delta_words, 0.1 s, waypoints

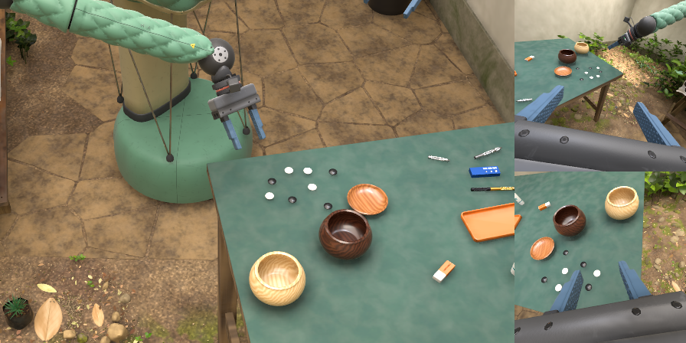R 28 1326 1341, 40 70 -60, -84 1 -54, 57. L 389 1230 1764, -53 34 -78, -81 4 58, 110. Camera 1499, 3 73 68, 100 -4 0

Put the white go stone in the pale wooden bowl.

R right 24 down 50 near 2 tipaway 6 tipleft 4 close 7 L left 1 tipaway 0
